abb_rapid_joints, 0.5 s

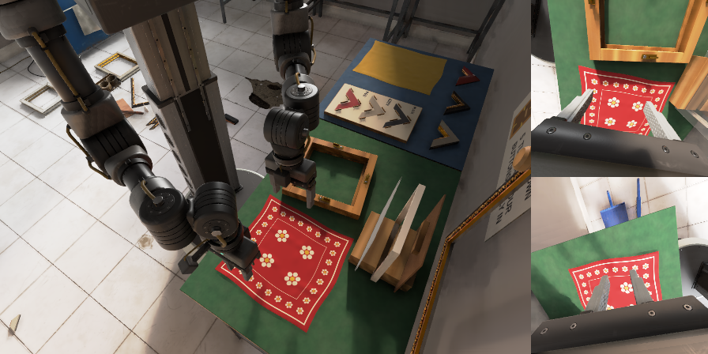R joints 10 1 -2 90 -59 -91 -46, 470 -198 102, 17 -3 -99, -95 -29 -15, 36. L joints 8 -2 -36 92 -31 -91 -7, 403 17 101, 16 -3 -99, 95 29 15, 89. Torso joints 916. Base. Camera 693 -264 741, -48 33 -81, 62 78 -5
T_ROB_R: MoveAbsJ [9.7,1.1,-2.0,90.2,-58.6,-90.7,-46.3], vmax, fine, tool0;
T_ROB_R: g_MoveTo 35.6;
T_ROB_L: MoveAbsJ [8.5,-1.6,-36.1,91.6,-30.6,-91.1,-6.6], vmax, fine, tool0;
T_ROB_L: g_MoveTo 88.8;
Set_torso [916.2];
Set_base [0.0,0.0,0.0];

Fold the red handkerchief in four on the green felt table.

T_ROB_R: MoveAbsJ [21.9,4.9,-12.9,63.2,-49.0,-78.5,-47.9], vmax, fine, tool0;
T_ROB_L: MoveAbsJ [15.2,-4.7,-29.5,70.4,-31.0,-83.7,-12.6], vmax, fine, tool0;
T_ROB_L: g_MoveTo 35.6;
